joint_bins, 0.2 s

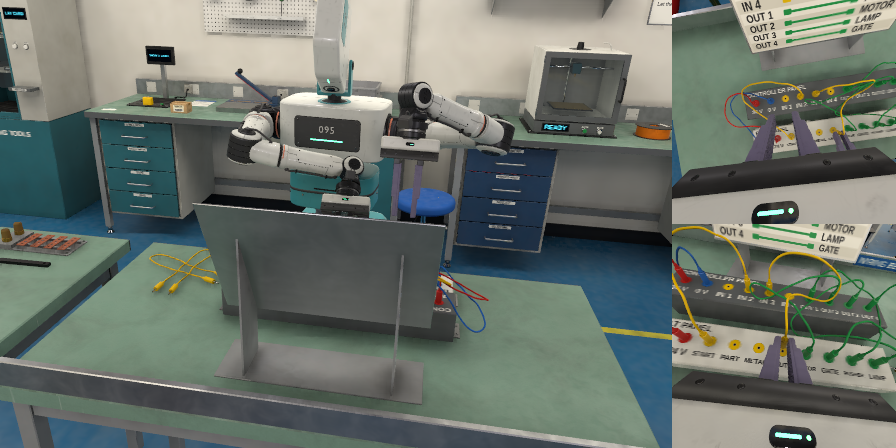R joints 91 -9 -102 104 -137 94 110, 445 127 96, 73 8 -68, 11 -99 0, 12. L joints 106 53 -78 97 -90 102 48, 519 297 269, 29 2 -96, 9 -100 1, 30. Torso joints 360. Base. Camera 1675 448 725, -89 -24 -39, -27 96 3

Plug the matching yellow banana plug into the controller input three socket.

128 128 128 129 128 128 129 0 128 128 128 128 128 128 128 60 128 128 128 128
